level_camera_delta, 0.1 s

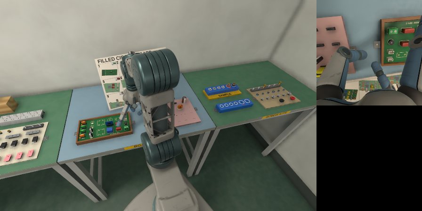R -117 594 544, -1 100 0, -81 -1 58, 21, tips 0 -20 157, 124 0 138, 0 20 158, -124 0 138. Base. Head -37 45. Camera 1435, 0 71 70, 100 0 0

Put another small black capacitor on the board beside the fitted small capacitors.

R549500518500500499499t500500500i499500500m500500500r500500500 B500500500 E501500
